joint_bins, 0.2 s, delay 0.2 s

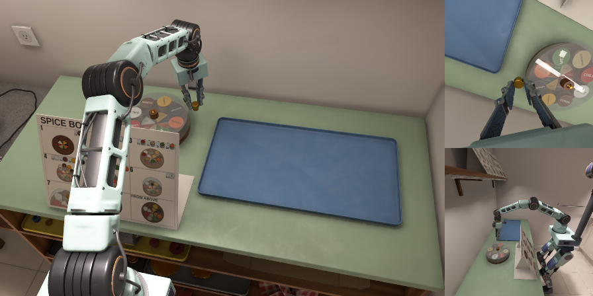R joints -10 61 -21 56 23 62 -47, 710 19 126, 8 4 -100, -60 80 -2, 25. Torso joints 396. Base. Camera -153 -319 1043, 59 18 -79, 22 -97 -6

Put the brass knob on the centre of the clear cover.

117 122 133 133 123 128 117 0 128 128 128 128
